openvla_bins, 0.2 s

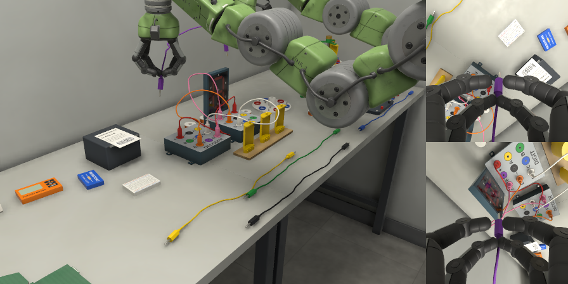R 56 -322 1267, -33 84 42, 29 52 -81, 12, tips 18 -14 131, 18 14 130, -18 7 144, -18 -6 143. L -126 -163 977, -3 87 50, -100 -3 0, 12, tips 18 14 131, 18 -14 130, -18 -7 145, -18 7 143. Base. Camera 560, 0 -90 -43

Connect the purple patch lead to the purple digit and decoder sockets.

140 113 140 120 141 147 23 128 128 128 128 128 128 128 128 128 128 128 128 143 108 139 155 123 121 24 128 128 128 128 128 128 128 128 128 128 128 128 128 128 128
